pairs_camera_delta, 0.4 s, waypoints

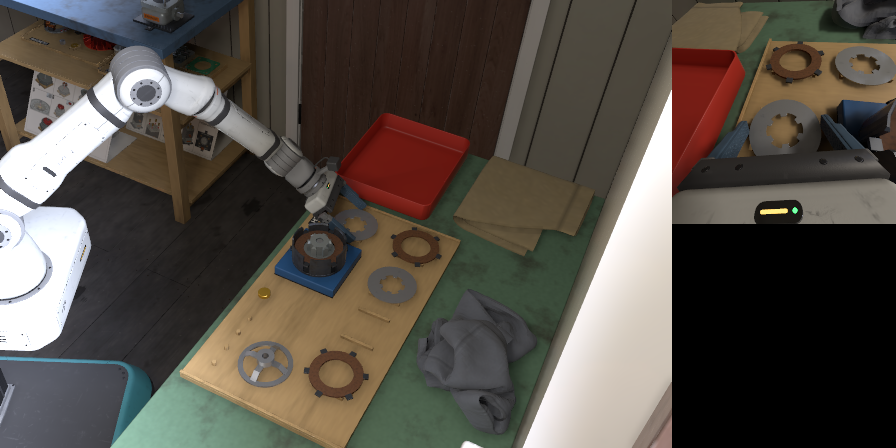R 43 -8 1705, 71 62 34, -24 66 -71, 103. Base. Camera 1188, 5 -73 -68

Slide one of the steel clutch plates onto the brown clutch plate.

position x=+0 y=-20 z=-21 rotation rx=+0.0 ry=-0.2 rz=-0.3 grip=-4 | base forward=+0 left=+0 turn_left=+0.0
